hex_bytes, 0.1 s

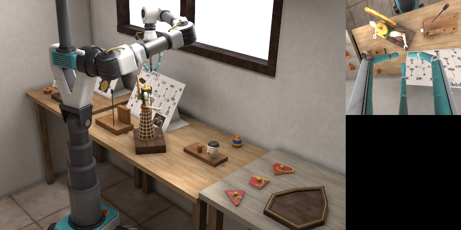R -116 717 2168, 3 97 -23, -3 23 97, 32, tips 0 -22 199, 19 11 200, -19 11 199. Base. Camera 1104, 0 42 91, 100 0 0

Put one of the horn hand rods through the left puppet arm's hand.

81B81E8A481680B7DAD1C800800800800800800800800800800800800
